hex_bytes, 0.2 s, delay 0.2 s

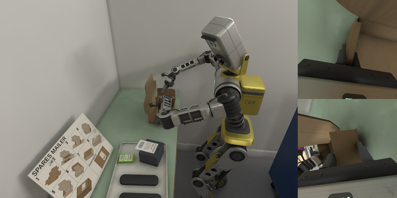R 80 757 1351, -55 71 -44, 20 62 76, 54. L 12 841 1066, -35 93 8, 24 0 97, 10. Base. Camera 1641, -3 52 86, 100 5 0

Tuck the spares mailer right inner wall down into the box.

88E82F73780E85580F8BD8167CF7E380D7D97F1EB4803805806
